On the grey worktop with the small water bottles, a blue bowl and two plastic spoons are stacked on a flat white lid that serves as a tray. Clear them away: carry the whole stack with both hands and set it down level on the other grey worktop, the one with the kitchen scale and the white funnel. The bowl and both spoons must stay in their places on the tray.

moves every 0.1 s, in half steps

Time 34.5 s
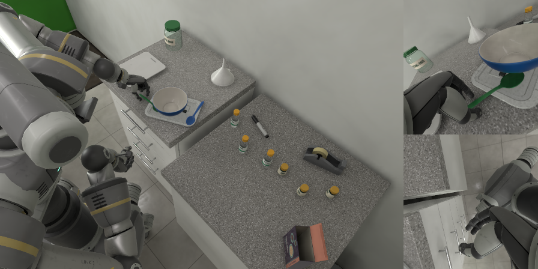C555 R442701369518542589500590457026t513520605i518559606m504559605r489559602l477560592e456688273 L445702437518597483431500428013t513479604i513443605m506464562r492466555l482467550e357615428

hold
hold
hold
Lt500497500i500503500
Lt499495500i500505500
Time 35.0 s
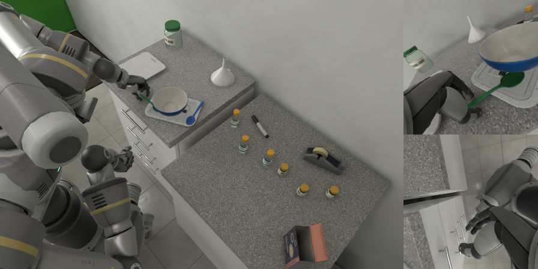C555 R442701369518542589500590457026t513520605i518559606m504559605r489559602l477560592e456688273 L445702437517597483431500428012t513478604i513444605m506464562r492466555l482467550e357614429

hold
Lt500496500i501505500
Lt500496500i501505500
Lt500496500i501505500
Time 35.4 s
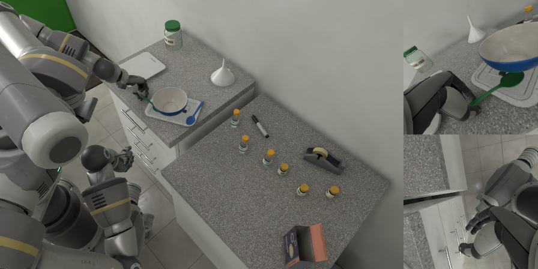C555 R442701369518542589500590457026t513520605i518559606m504559605r489559602l477560592e456688273 L445702437517597483431500428004t513474605i514450605m505464562r492466555l482467550e357614429

Lt500495500i500505500
Lt500495500i500505500
Lt500494500i501505500
L500502500t500496498i501504498
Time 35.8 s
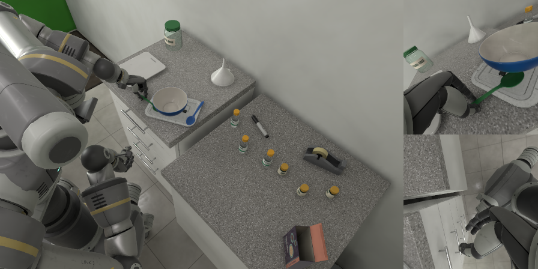C555 R442701369518542589500590457026t513520605i518559606m504559605r489559602l477560592e456688273 L445702437517597483431500428001t513471606i514453606m505464562r492466555l482467550e357614429

Lt500495498i501505498m500500498r500500498l500500498
Lm500500497
Lr500500497
Lm500500497l501499498
hold
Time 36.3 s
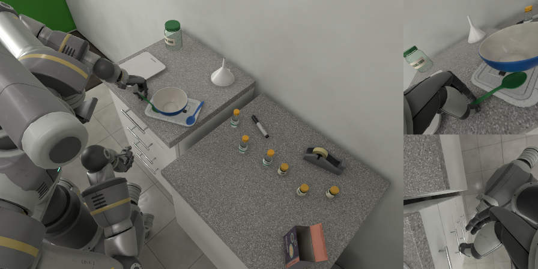C555 R442701369518542589500590457026t513520605i518559606m504559605r489559602l477560592e456688273 L445702437517597483431500428001t513471605i514453606m506463559r492466553l482467547e357614428

hold
L500498500m500500499r500499499l500500499
L501494502503500501500e508486505
L504490502504504502500e514474512
L505488501504510502500e518470515
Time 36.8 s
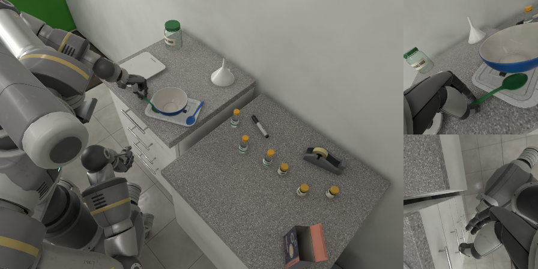C555 R442701369518542589500590457026t513520605i518559606m504559605r489559602l477560592e456689273 L445701437516597484430500428000t513471605i514453606m506463558r492466552l482466546e358612430

L506490506503514501500
L507492508503516501500
L510496508503518501500
L511496510503522501500
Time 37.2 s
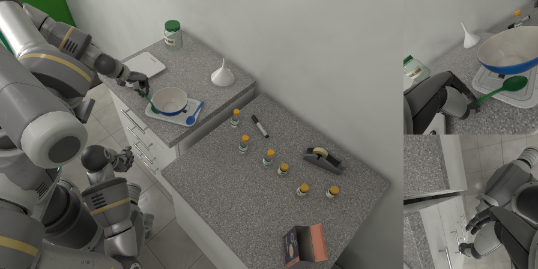C555 R442701369518542589500590457026t513520605i518559606m504559605r489559602l477560592e456688273 L447699439514598485422501437000t513471605i514453606m506463558r492466551l482466546e362606432

L511498510503524501500
L513500511502526499500
L515500510502528499500
L517500509501530497500
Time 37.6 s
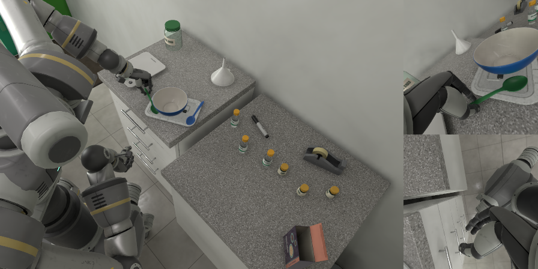C555 R442701369518542589500590457026t513520605i518559606m504559605r489559602l477560592e456688273 L449699441511598484412502453000t513471605i514453606m506463558r492466551l482466546e369602436

L516500507501532497500
L517500509501532497500
L519500505501532497500
L519500505501532497500
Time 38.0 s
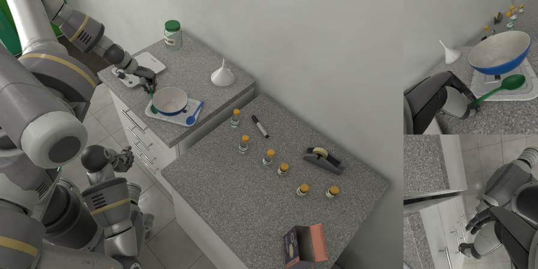C555 R442701369518542589500590457026t513520605i518559606m504559605r489559602l477560592e456688273 L453699442509598482403504475000t513471605i514453606m506463558r492466551l482466546e376599440

L518500503501530497500
L517502501499530498500
L518500499499528498500
L518500499502528499500
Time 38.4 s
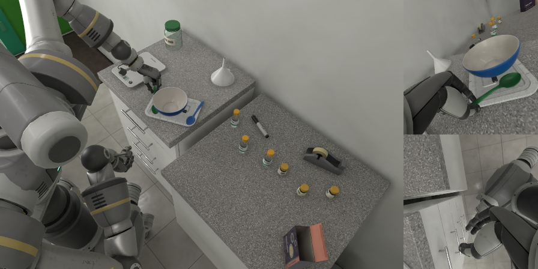C555 R442701369518542589500590457026t513520605i518559606m504559605r489559602l477560592e456688273 L457699443506598480400506497000t513471605i514453606m506463558r492466551l482466546e384597443

L515500498501526497500
L512502497499524498500
L512502497499520498500
L511504496500518500500
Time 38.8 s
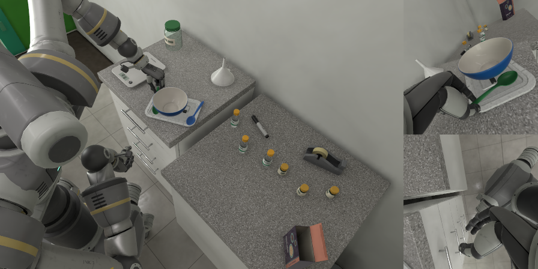C555 R442701369518542589500590457026t513520605i518559606m504559605r489559602l477560592e456688273 L460699443504598479401507515001t513471605i514453606m506463558r492466551l482466546e390597446

L510504497500514500500
L505504497500510500500
L503504498
L502504499500502500500
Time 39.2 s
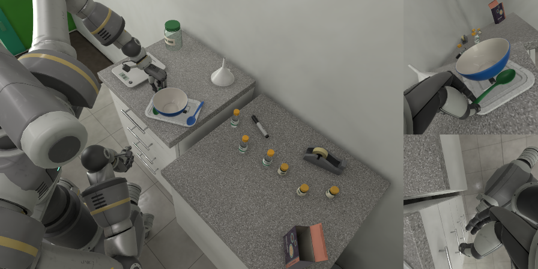C555 R442701369518542589500590457026t513520605i518559606m504559605r489559602l477560592e456688273 L461700442502598479403507523001t513471605i514453606m506463558r492466551l482466546e393598447

hold
hold
hold
hold
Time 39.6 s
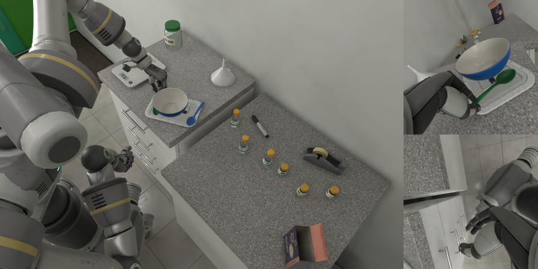C555 R442701369518542589500590457026t513520605i518559606m504559605r489559602l477560592e456688273 L461700442502598479403507523000t514471604i514453606m506463558r492466551l482466546e393598447

hold
hold
hold
hold
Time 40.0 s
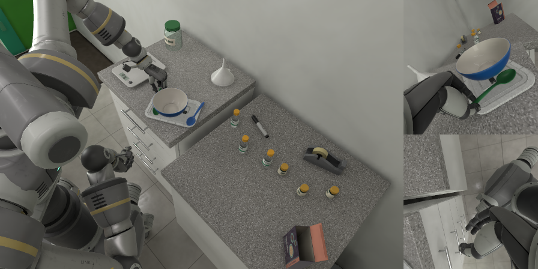C555 R442701369518542589500590457026t513520605i518559606m504559605r489559602l477560592e456688273 L461700442502598479403507523000t514471604i514453606m506463558r492466551l482466546e393598447

hold
hold
hold
hold
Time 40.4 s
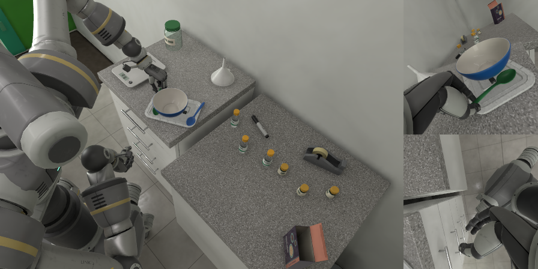C555 R442701369518542589500590457026t513520605i518559606m504559605r489559602l477560592e456688273 L461700442502598479403507523000t514471604i514453606m506463558r492466551l482466546e393598447

hold
hold
L498500501499500498500
L498498501499502498500
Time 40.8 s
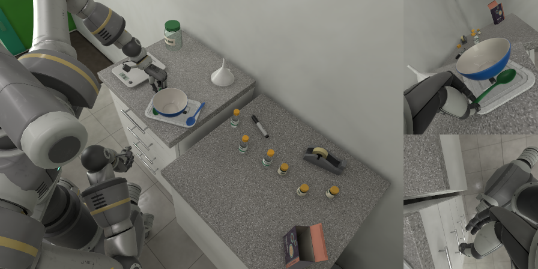C555 R442701369518542589500590457026t513520605i518559606m504559605r489559602l477560592e456688273 L461700442502598479403507524000t514471604i514453606m506463558r492466551l482466546e393598447

L498496501496508498500
L498498501492516498500
L497500499488520496500
L496500498488520496500
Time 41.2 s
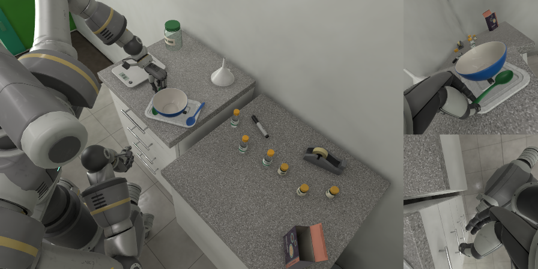C555 R442701369518542589500590457026t513520605i518559606m504559605r489559602l477560592e456688273 L461700442502596474406511532001t514471605i514453606m506463558r492466551l482466546e394599447

L496500498491516496500
L497502499495512496500
hold
L500502500
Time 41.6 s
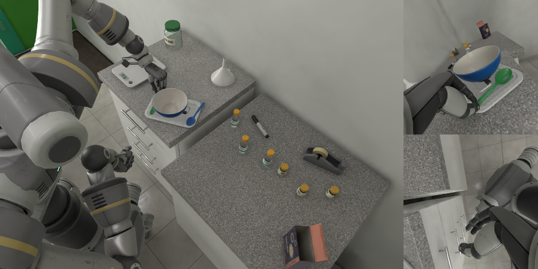C555 R442701369518542589500590457026t513520605i518559606m504559605r489559602l477560592e456688273 L460700441502595469410515540000t513468604i514456605m506463557r492466551l482466546e396601448

Lt500497499i500502499r500500499
hold
Lt500498500
L500502500498500497500t500499500i500501500r500500501
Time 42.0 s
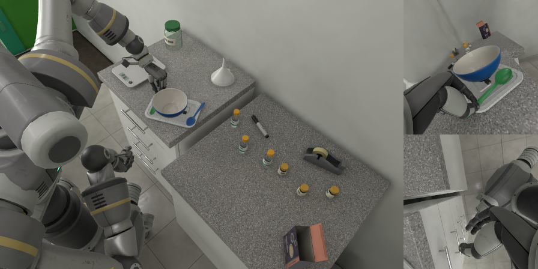C555 R442701369518542589500590457026t513520605i518559606m504559605r489559602l477560592e456688273 L460700441502595469410515540000t513468604i514456605m506463557r492466551l482466546e396602448

L500502500498500492500t500501500i500499500
L500502500497500490500
L500500500496500489500t500502500i500499500
L500500500497500490500t500502500i500498500
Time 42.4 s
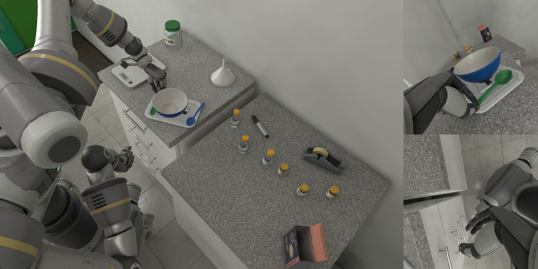C555 R442701369518542589500590457026t513520605i518559606m504559605r489559602l477560592e456688273 L461700441509594467411522540000t513469604i514455605m506463557r492466552l482466546e394604448

L498500501499500494500t500505500i500496500
L497496502t500505500
L498488504t500506500
L497482507t499503500i499497500m500500501r500500501l500500501
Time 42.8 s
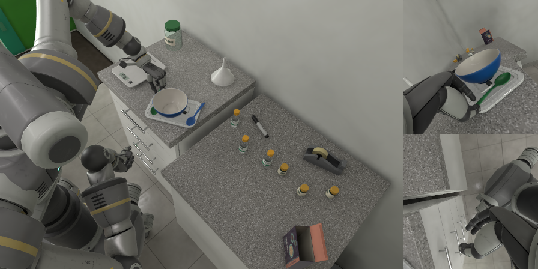C555 R442701369518542589500590457026t513520605i518559606m504559605r489559602l477560592e456688273 L460699442511593466412525540003t513473604i514452605m506463557r492466552l482466546e392604448

L496474509t499500501i499497501m500500502r500500502
L494462517i499497501m500501503l500500501
L494450525m500501503l500500501
L490436534i500499500m500500502r500500502l500500501
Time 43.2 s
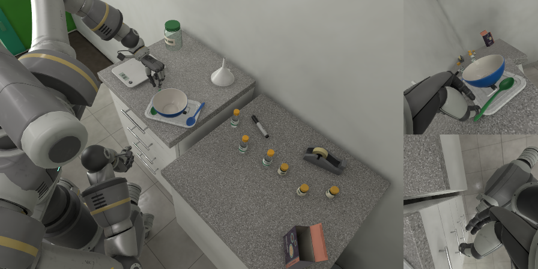C555 R442701369518542589500590457026t513520605i518559606m504559605r489559602l477560592e456688273 L459691445511594466412525540005t513474605i513448605m506464560r492466554l482466547e390599446

L489426537l500500501
L488426535m500499501l500500501e480466482
L489434532l501501502
L491446528t500501500
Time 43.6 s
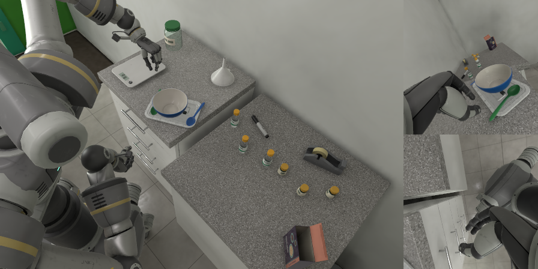C555 R442701369518542589500590457026t513520605i518559606m504559605r489559602l477560592e456688273 L457676453511594466412525540005t513474605i513448605m506463562r492466555l482467549e387591442

L493458520l500500501
L498472513
L498484508
hold
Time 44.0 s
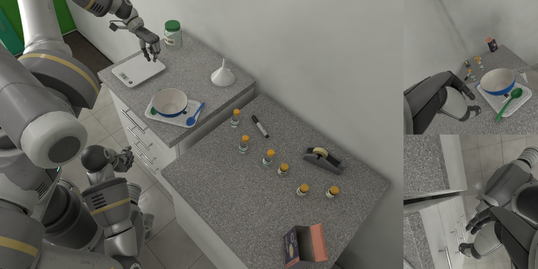C555 R442701369518542589500590457026t513520605i518559606m504559605r489559602l477560592e456688273 L456669456511594466412525540006t512474605i513448605m506463562r492466555l482467550e386588441

hold
hold
L503512501500498500500t500495500i500503500
L505526501501496502500t500494500i500505500
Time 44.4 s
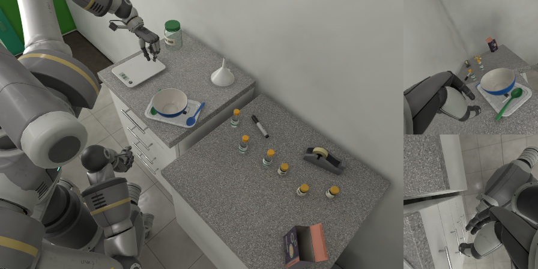C555 R442701369518542589500590457026t513520605i518559606m504559605r489559602l477560592e456688273 L456670456511594466411525539005t512474605i513448605m506463562r492466555l482467550e386589441

L509540499501492506500t500494500
L512550500502490508500t500494500i500505500
L513562499502490508500t500494500i501505500
L513568499503488510500i501505500
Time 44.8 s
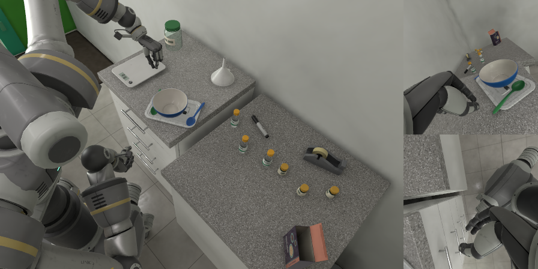C555 R442701369518542589500590457026t513520605i518559606m504559605r489559602l477560592e456688273 L458680456509594468408520534000t512466605i514454606m506463562r492466555l482467550e390592444

L512570497504484511500t501495498i501505498
L513568495505482513500t501493498i501507498m500500498r500500498l501500498e517528513
L513564490505480513500e516524511
L511558487507480515500m500500497r500500497
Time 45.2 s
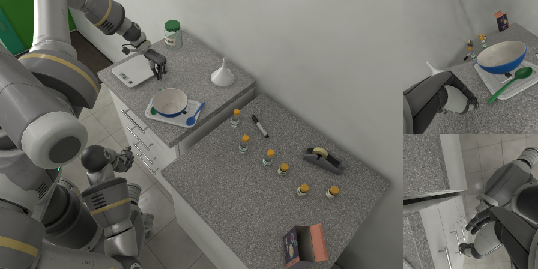C555 R442701369518542589500590457026t513520605i518559606m504559605r489559602l477560592e456688273 L461695455504596472403510522000t513464605i514456606m506463560r492466554l482467548e395598447

L506544487505482513500l500500498
L503528486504484511500t500495499i500505499l500500499
L501516490505488509500t500496499r499500500
L500508493503492505500t500496499i501503499m500500501l500500501
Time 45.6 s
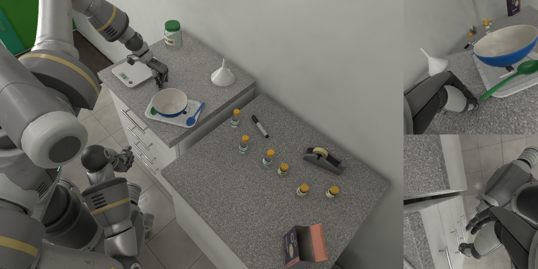C555 R442701369518542589500590457026t513520605i518559606m504559605r489559602l477560592e456688273 L461702453498597476401501511000t512465605i514457605m506463559r492466552l482467547e398598448

L501502495t501496498r500500501
L499502491t501496498m500500502r500500502l500500502
L498502489t501497498
L495500487t501496498
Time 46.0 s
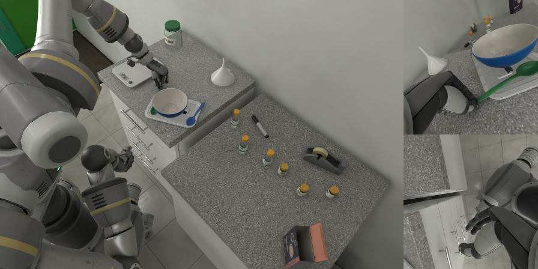C555 R442701369518542589500590457026t513520605i518559606m504559605r489559602l477560592e456688273 L461702451498597476400500509000t512466605i515457605m506463560r492466554l482467549e397598448

L496500486t501494498i501503499
L496500486i501504499m500500499r500500499l500500499
L498500489i500503499m500500498r500500498l500500498
hold
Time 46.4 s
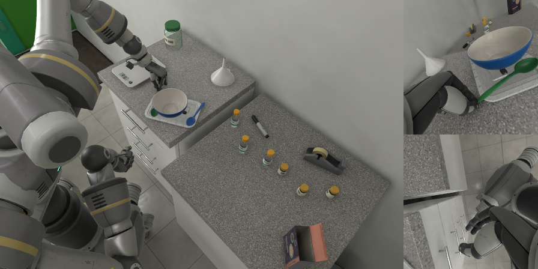C555 R442701369518542589500590457026t513520605i518559606m504559605r489559602l477560592e456688273 L460702448498597476400500509000t512466605i515458605m506463560r492466553l482467548e396597447

L500492507
L499482522m500500499r500500499
L498466532i501503499m500500499l501500499
L496448533r500499499
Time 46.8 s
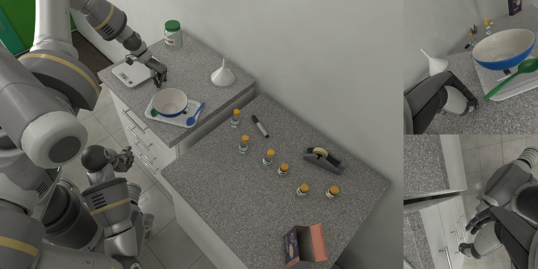C555 R442701369518542589500590457026t513520605i518559606m504559605r489559602l477560592e456688273 L460698452498597476400500509000t512466605i515458605m506463558r492466552l482467547e396595446

L492432530t500495498m500500499
L488422523i500502499
L487420517e482448471
L488426512t500496498i500500499m500500501e482454471
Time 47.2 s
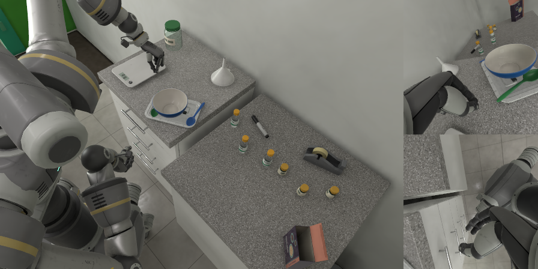C555 R442701369518542589500590457026t513520605i518559606m504559605r489559602l477560592e456688273 L458682457498597476400500509000t512467604i515458605m506463557r492465551l482467546e394584441

L491438508t500497499r500501501l500500501e487462475
L492448507m500500502e491468477
L494462506t500495498e493478485
L495476503e497486490
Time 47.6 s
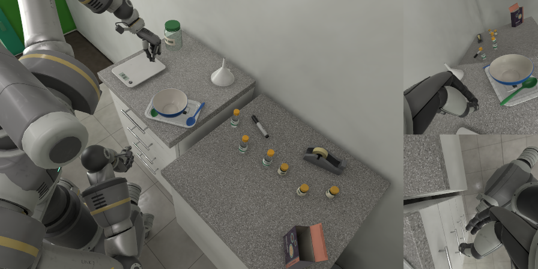C555 R442701369518542589500590457026t513520605i518559606m504559605r489559602l477560592e456688273 L456671459498597476400500509000t512467604i515459605m506463559r492466552l482467547e392577436

Le498494497
L500498500
Lt501495498i501501499m500500499
Lr500499499l500500499
Lm500500498
L498500501i500500499
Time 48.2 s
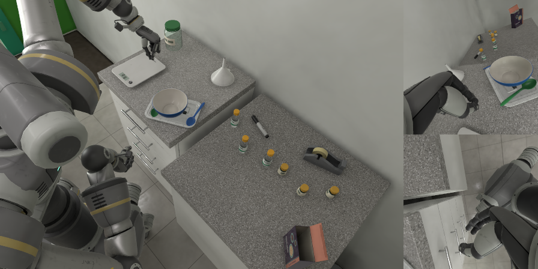C555 R442701369518542589500590457026t513520605i518559606m504559605r489559602l477560592e456688273 L456670459498597476400500509000t512467604i516459605m506463558r492465552l482467547e392576436

L496496505t500501500i500495501m500500501r500500501l500500501
L490490511t500511500i499485502m500500503r500500502
L484486516t500516500i498477502m500500505l500500502
L480482521i497480501r500500502
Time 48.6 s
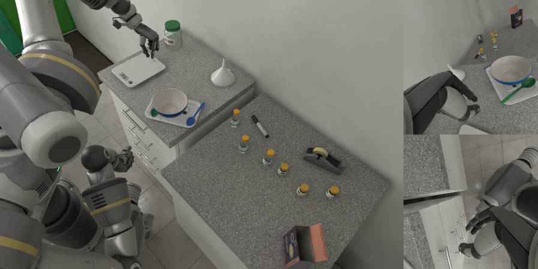C555 R442701369518542589500590457026t513520605i518559606m504559605r489559602l477560592e456688273 L454668461498597476400500509006t512475604i515450607m506463561r492465553l482467548e391575435

L479480524t500508500i498488499
L478482522t500502500i499497497l500500501
L483486518i500500498r500500501
L488490512t501499500
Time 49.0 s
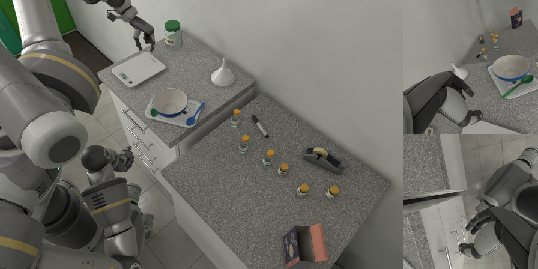C555 R442701369518542589500590457026t513520605i518559606m504559605r489559602l477560592e456688273 L450664465498597476400501509019t512483604i513439606m506463563r492465554l482467549e389574434

L495494508i500501500r500501501l501500501
Lt500499500
Li499501500
hold
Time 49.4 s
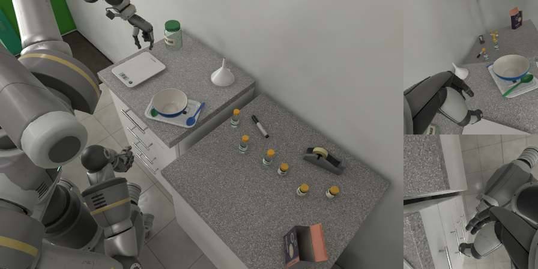C555 R442701369518542589500590457026t513520605i518559606m504559605r489559602l477560592e456688273 L449663466498597476400500509017t512482604i513440606m506463563r492466555l482467550e389574434

Lt500499501i499501500
Li500501500
hold
hold
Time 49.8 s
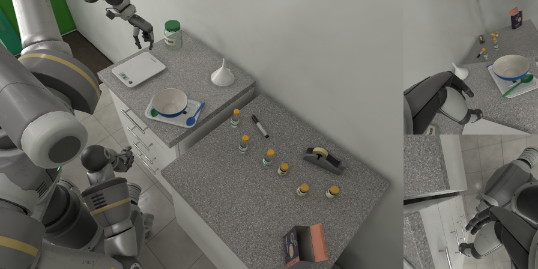C555 R442701369518542589500590457026t513520605i518559606m504559605r489559602l477560592e456688273 L449663466498597476400500509016t512481605i513441606m506463563r492466555l482467550e389574434

hold
hold
hold
hold
